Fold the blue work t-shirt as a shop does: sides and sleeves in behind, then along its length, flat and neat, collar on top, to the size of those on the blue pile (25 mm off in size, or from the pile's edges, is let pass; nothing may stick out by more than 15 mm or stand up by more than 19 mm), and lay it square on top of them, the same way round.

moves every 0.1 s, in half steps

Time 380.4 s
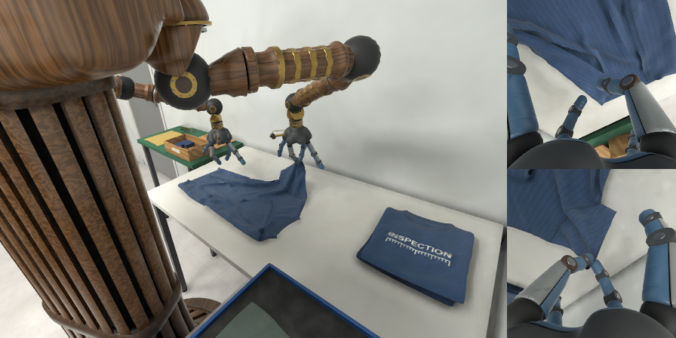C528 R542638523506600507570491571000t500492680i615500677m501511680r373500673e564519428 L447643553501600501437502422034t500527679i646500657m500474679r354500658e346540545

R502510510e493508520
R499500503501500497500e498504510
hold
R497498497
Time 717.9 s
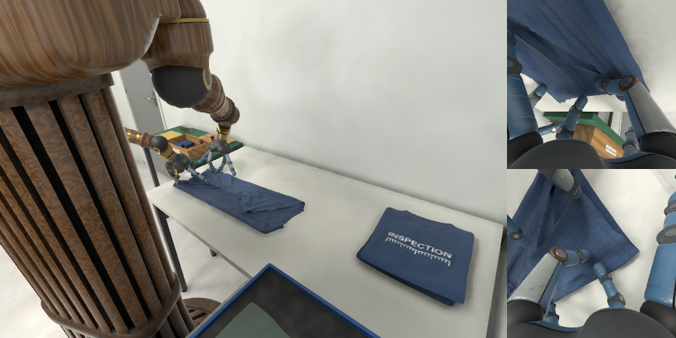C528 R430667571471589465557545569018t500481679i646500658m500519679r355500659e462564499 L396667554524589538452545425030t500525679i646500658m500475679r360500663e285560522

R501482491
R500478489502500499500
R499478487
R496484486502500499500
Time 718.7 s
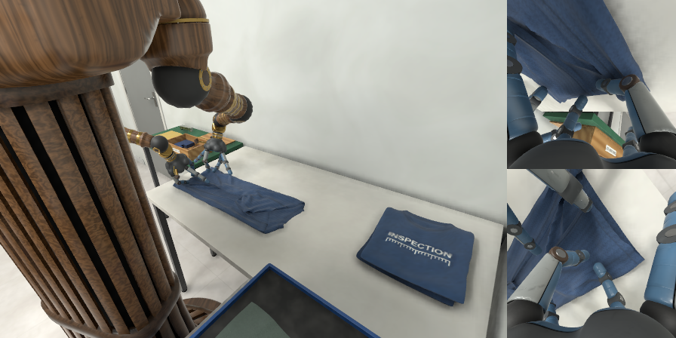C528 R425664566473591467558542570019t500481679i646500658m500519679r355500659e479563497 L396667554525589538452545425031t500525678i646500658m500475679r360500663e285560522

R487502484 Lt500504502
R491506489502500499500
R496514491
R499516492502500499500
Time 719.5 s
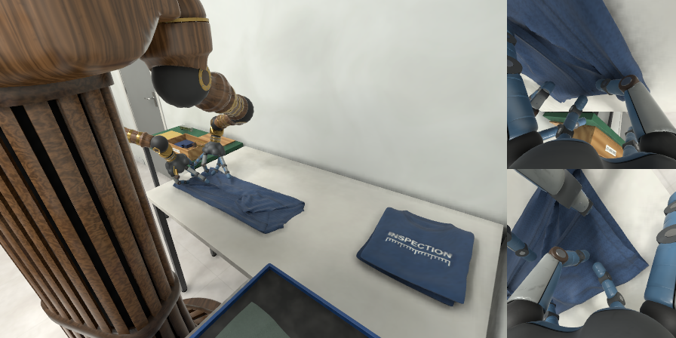C528 R424668565475592470559539571017t500481679i646500658m500517678r355500659e480564496 L396667554524589538452545425030t500525679i646500658m500475679r360500663e285560522

R510500504505500496500
R511498506505500496500
R512498508507500495500m500503501
R512498508507500495500
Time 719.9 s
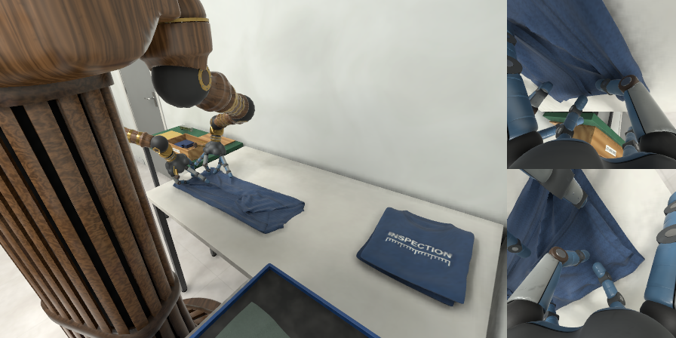C528 R426668567479594474560534572017t500481679i646500658m500517678r355500659e481563497 L396667554524589538452545425030t500525679i646500658m500475679r360500663e285560522

R512498508507500495500m501503502
R512498508507500495500m501503502
R511498506505500496500
R508498503506500498500
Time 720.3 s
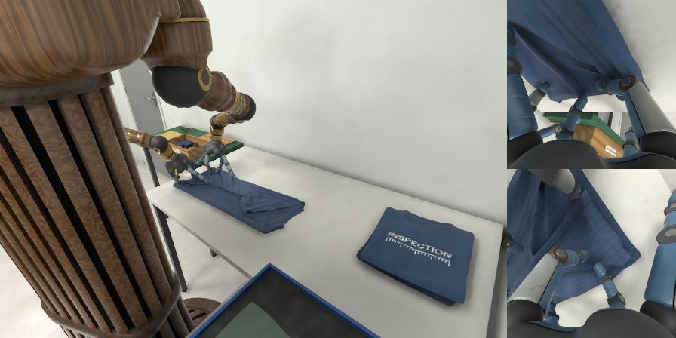C528 R429668570482596477561529574019t500481679i646500658m501520680r355500659e482562497 L396667554524589538452545425030t500525679i646500658m500475679r360500663e285560522

R505498502504500498500m499500500
R504498500m499499499
R501498497502500499500
hold
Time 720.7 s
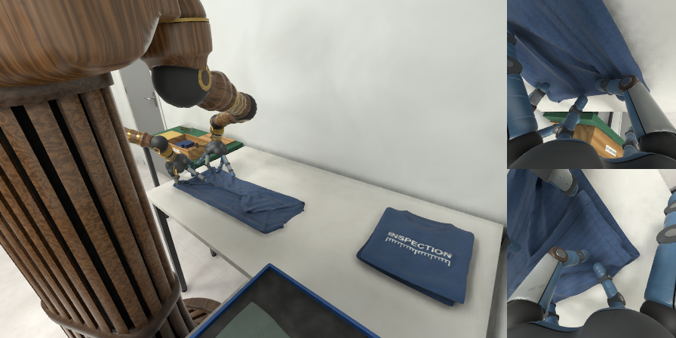C528 R429668570483596479562527574018t500481679i646500658m500519679r355500659e483562497 L396667554524589538452545425030t500525679i646500658m500475679r360500663e285560522

R501498497
hold
R501498497
R504500500502500499500
R506500504
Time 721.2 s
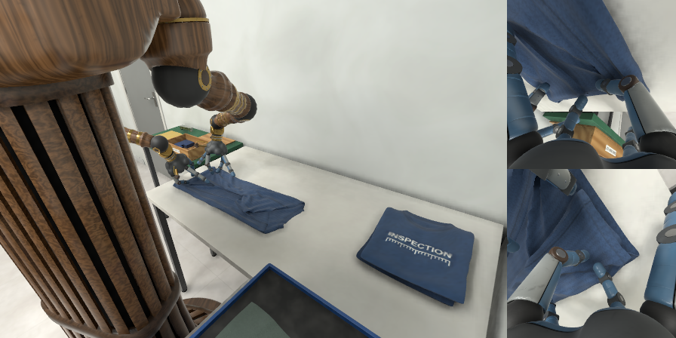C528 R430669571483596480562527574018t500481679i646500658m500519679r355500659e483562497 L396667554524589538452545425030t500525679i646500658m500475679r360500663e285560522

R507500506503500497500
R508498508505500496500
R510498509505500496500
R513500510505500496500 Lt500503502
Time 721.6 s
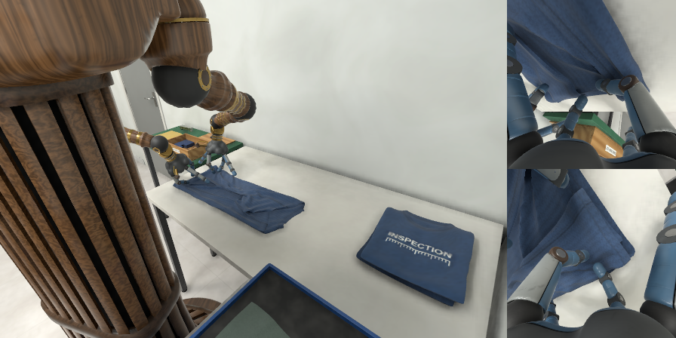C528 R431669573485597482562523575018t500481679i646500658m500518678r355500659e483562497 L396667554524589538452545425030t500525679i646500658m500475679r360500663e285560522

R511500511
R509500511504500498500
R508500510504500498500
R510498509504500498500
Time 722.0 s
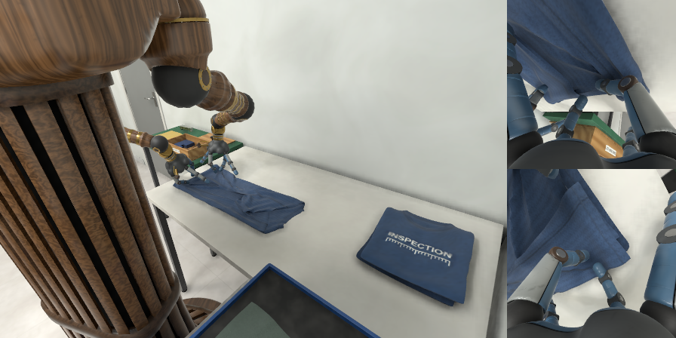C528 R433669576487598484563520575017t500481679i646500658m500518678r355500659e481561497 L396667554524589538452545425030t500524679i646500658m500475679r360500663e285560522

R509498505504500498500m501501501
R505496502e488494507
R503492501 Lt500504501
R502486499501500497500
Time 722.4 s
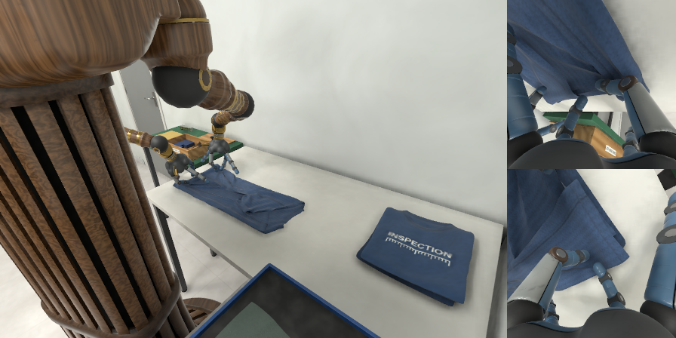C528 R434668578488598485563519576018t500481679i646500658m500518679r355500659e481560498 L396667554524589538452545425030t500525679i646500658m500475679r360500663e285560522

R502484495
R503480497502500499500
R503476497504498498500
R503474497504498498500
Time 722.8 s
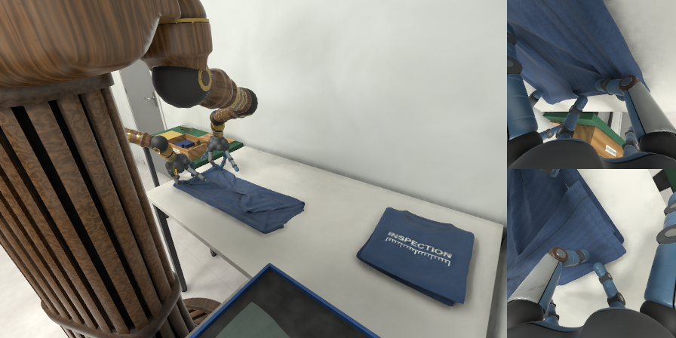C528 R435665578490599487563517576018t500481679i646500658m500519679r355500659e485558498 L396667554524589538452545425030t500525679i646500658m500475679r360500663e285560522

R505472496504496498500
R510468494503494497500
R516466487503492497500
R525466481505490496500e537476495
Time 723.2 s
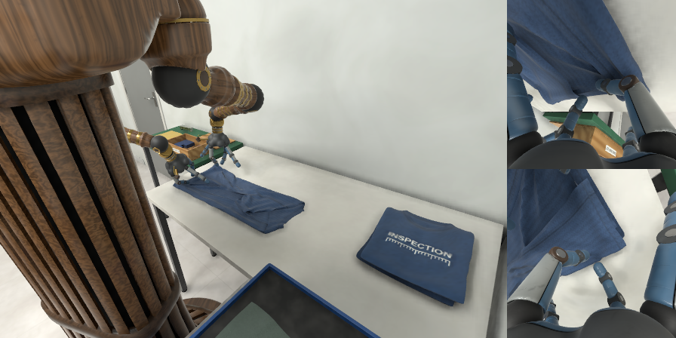C528 R437659576492599489560513579018t500481679i646500658m500519679r355500659e491554498 L396667554525589538452545425030t500525679i646500658m500475679r360500663e285560522

R533464475506486498500e549472493
R542464470506484498500
R548464465505480496500
R550464464505478496500
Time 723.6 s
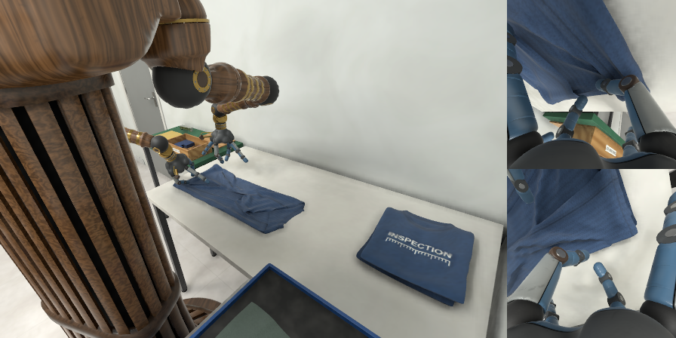C528 R446650570497600494547506588018t500481679i646500658m500519679r355500659e505548494 L396667554524589538452545425030t500525679i646500658m500475679r360500663e285560522

R552464463506478498500e561474475
R553468461504480498500e558472473
R554470462503480497500 Lt500503502
R549472467504480498500
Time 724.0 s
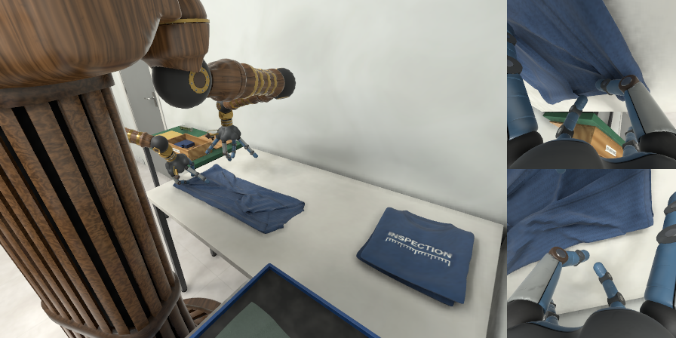C528 R458643562500600499533501594018t500481679i646500658m500519679r355500659e520541487 L396667554524589538452545425030t500525679i646500658m500475679r360500663e285560522

R542476471504484498500
R531484476502488499500
R514492488
hold
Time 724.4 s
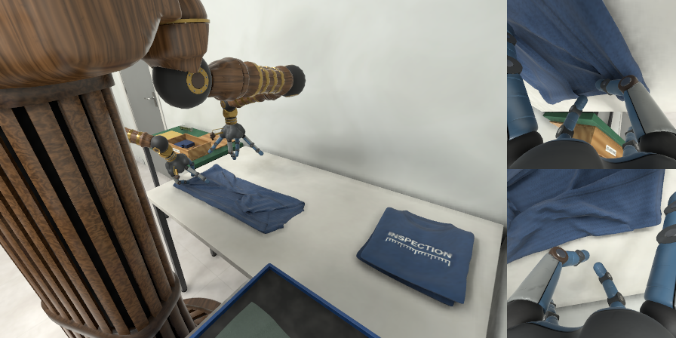C528 R463640559500600501526500597018t500481679i646500658m500519679r355500659e527539482 L396667554524589538452545425030t500525679i646500658m500475679r360500663e285560522

hold
hold
hold
hold
L499494498498500501500t500507501m500497500
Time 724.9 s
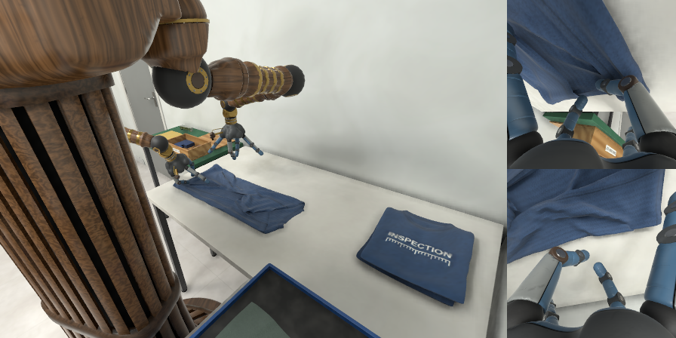C528 R463641559500600500526500597018t500481679i646500658m500519679r355500659e527539482 L396667554524589538452545425030t500525679i646500658m500475679r360500663e285560522

L499486498496502502500
L499480498493502505500e514468522
L497478497492500506500t500501500e518460527
L494476496488502507500t500497499e519454529
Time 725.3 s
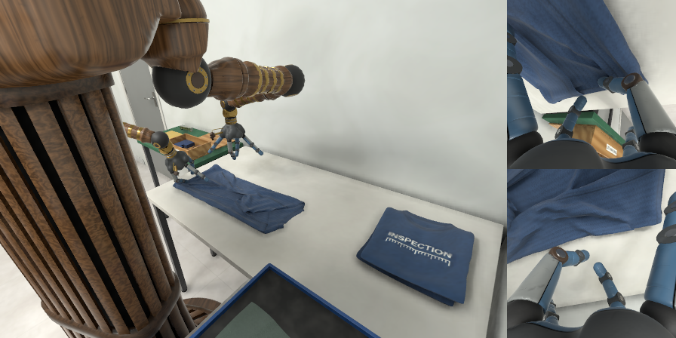C528 R463640559500600500526500597018t500481679i646500658m500519679r355500659e527539482 L395664554522592534450540423039t500531680i646500658m500472679r360500663e286554525

L493476494485502511500
L491476493483502511500
L488478492481504512500
L485482491480504515500
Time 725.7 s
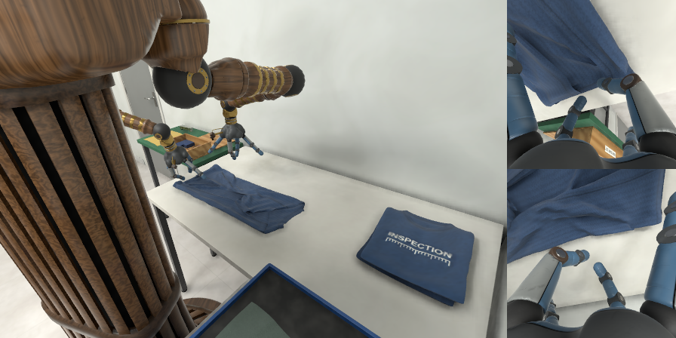C528 R463641559500600500526500597018t500481679i646500658m500519679r355500659e527539482 L393659552515596522445527420036t500528679i645500658m500472679r360500663e289544531

L485484489480504515500
L482486488480504515500
L482490488480504515500e528466521
L486492486481504512500
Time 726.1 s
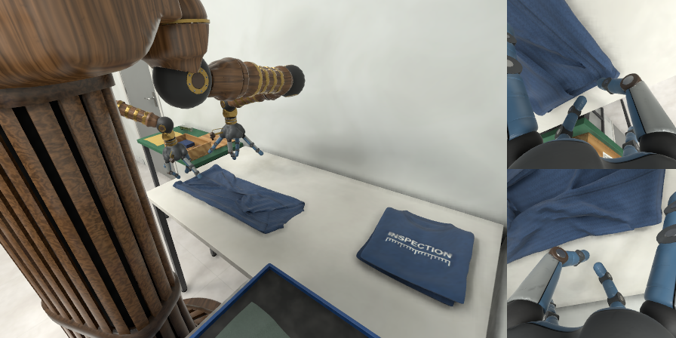C528 R463640559500600500526500597018t500481679i646500658m500519679r355500659e527539482 L389657550505600507441509420036t500528679i646500658m500472679r360500663e294536535

L487494490485502511500
L492496492
hold
R500498496
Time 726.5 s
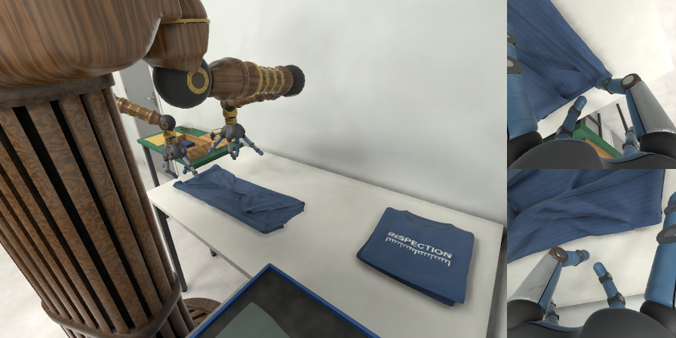C528 R463641559500600500526500597018t500481679i646500658m500519679r355500659e527539482 L387656548501600501440501420036t500528679i646500658m500472679r360500663e296534536

hold
L499500498
L496506500498500501500
L492512501497500503500
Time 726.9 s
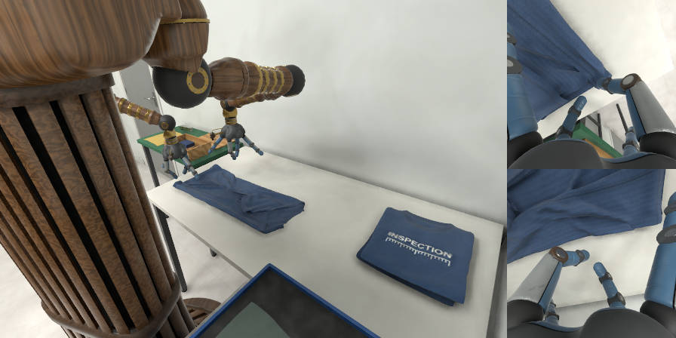C528 R463641559500600500526500597018t500481679i646500658m500519679r355500659e527539482 L386657548500600500440500420036t500528679i646500658m500472679r360500663e296534536

L488518503
L488522503498500501500
L492526501498500501500
R501498497 L497528499e514518503
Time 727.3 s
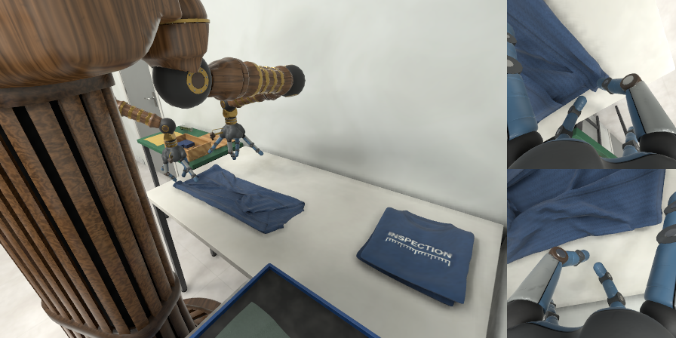C528 R463641559500600500526500597018t500481679i646500658m500519679r355500659e527539482 L384662549499600498440498420036t500528679i646500658m500472679r360500663e297537536

L500528500e517518504
L501526497
L501522497
L499516498
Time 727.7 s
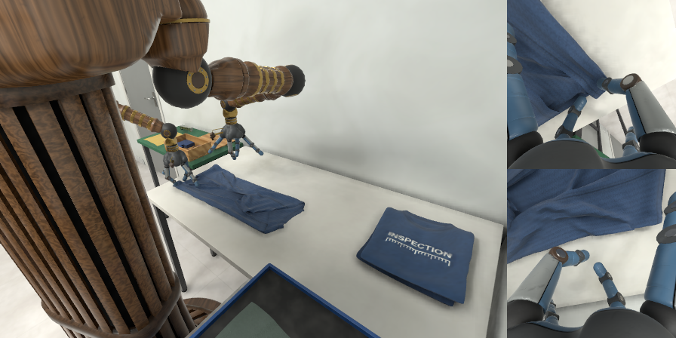C528 R463641559500600500526500597018t500481679i646500658m500519679r355500659e527539482 L384668549499600498440497420036t500528679i646500658m500472679r360500663e298541536

L499510498
hold
hold
hold
L500498496t500498500m500503500
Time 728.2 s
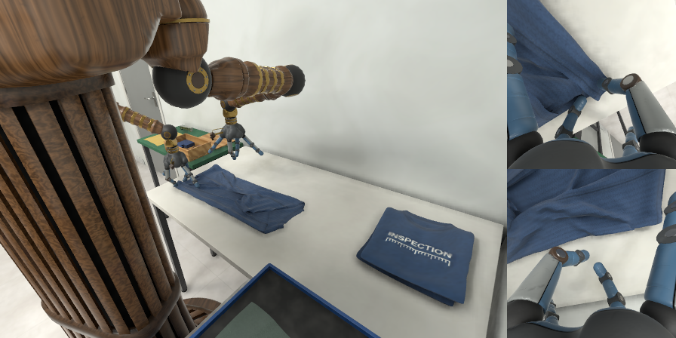C528 R463641559500600500526500597018t500481679i646500658m500519679r355500659e527539482 L384670550499600498440498420036t500528679i646500658m500472679r360500663e298542535

L498498494t500495500m500506500
L497498493t500495500
L497498493t500495500m500506499
L498498494t500495500m500507499
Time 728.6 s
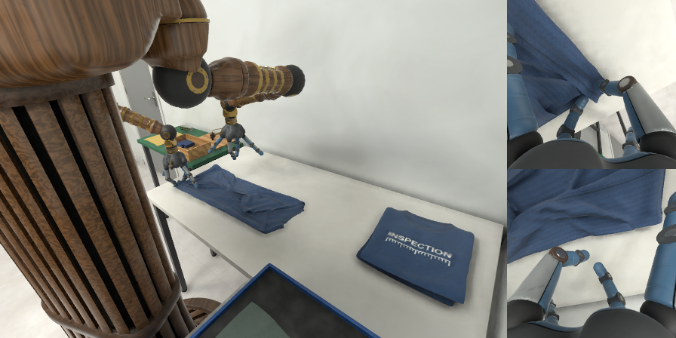C528 R463641559500600500526500597018t500481679i646500658m500519679r355500659e527539482 L383669549499600498440498420024t500522679i646500658m500478679r360500663e298542535

L498498494t500495500
L498500494t500495500m500505500
L498500494t500495500m500505500
L499498492t500495500m500505500
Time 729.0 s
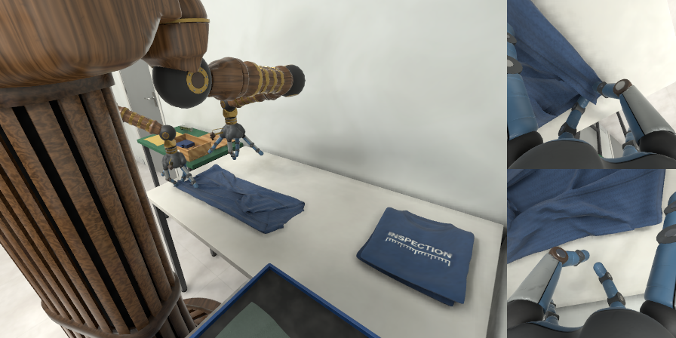C528 R463641559500600500526500597018t500481679i646500658m500519679r355500659e527539482 L382669548499600498440498420012t500516679i646500658m500484679r360500663e297542535

L497498493502500499500t500495500m500506500
L498498494t500495500m500506500
L498498494t500494500m500506500
Lt500494500m500507500
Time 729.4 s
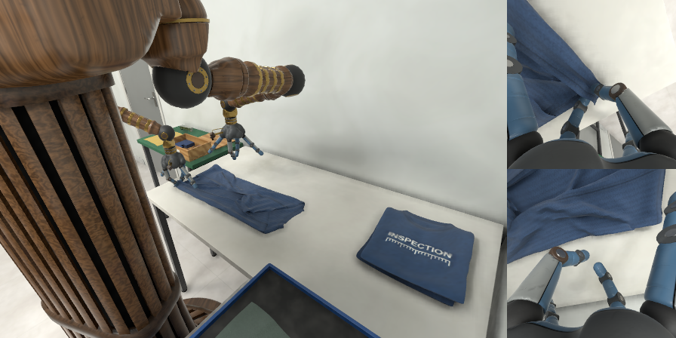C528 R463640559500600500526500597018t500481679i646500658m500519679r355500659e527539482 L382669547499600499440498420003t500511680i646500658m500488681r360500663e296542534

Lt500494499m500509500
L501500497t500493500m500510499
Lt500488493i498500502m500518490r496500496
Lt500478487i495500505m500533481r499500499
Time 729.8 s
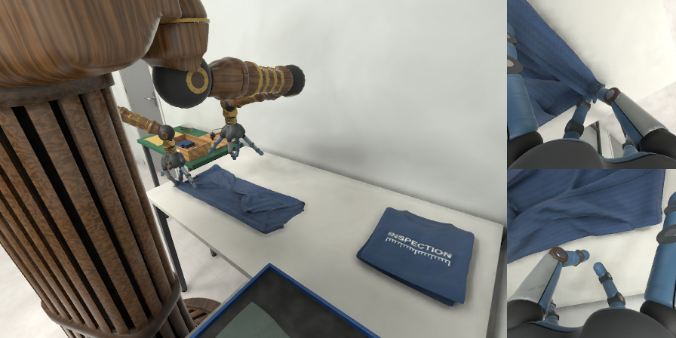C528 R463640559500600500526500597018t500481679i646500658m500519679r355500659e527539482 L382669547499600499440499420000t500510682i645500658m500491683r360500663e296542534

Lt500471479i492500506m500544470r503500502
Lt500471480i492500506r505500504
Li492500506r505500504
Li492500505r503500502
